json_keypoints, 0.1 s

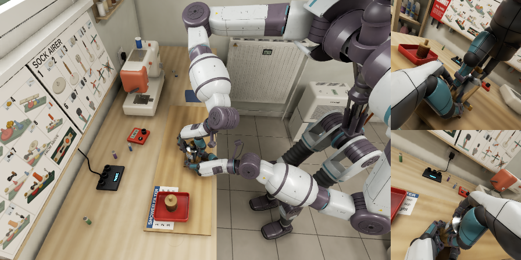R 577 -91 100, 0 1 -100, 77 -63 -1, 49, tips 22 20 153, 31 87 154, 5 91 154. L 564 -87 40, 37 -81 -46, -91 -41 -1, 32, tips 21 -23 153, 21 -96 155, 9 -56 78. Camera 701 465 850, -17 -66 -74, -97 23 1
{"right": {"points": [576.6, -92.6, 220.3, 550.2, -69.3, 100.5, 603.5, -112.8, 100.1], "thumb": [22.0, 19.9, 153.0], "index": [30.8, 86.8, 154.3], "middle": [5.1, 91.3, 154.2]}, "left": {"points": [519.2, 9.4, 95.9, 539.7, -98.2, 40.3, 587.3, -76.6, 40.7], "thumb": [21.3, -23.3, 152.7], "index": [21.2, -95.8, 154.5], "middle": [9.2, -56.3, 78.1]}}

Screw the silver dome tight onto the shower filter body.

{"right": {"points": [575.0, -92.9, 219.3, 564.2, -67.3, 99.5, 585.1, -117.1, 99.1], "thumb": [24.0, 53.7, 145.2], "index": [29.7, 65.7, 148.3], "middle": [5.8, 78.1, 150.4]}, "left": {"points": [519.8, 9.3, 96.0, 546.9, -95.4, 40.6, 581.1, -79.9, 40.8], "thumb": [23.9, -54.6, 144.8], "index": [26.2, -62.4, 146.3], "middle": [9.2, -56.3, 78.0]}}
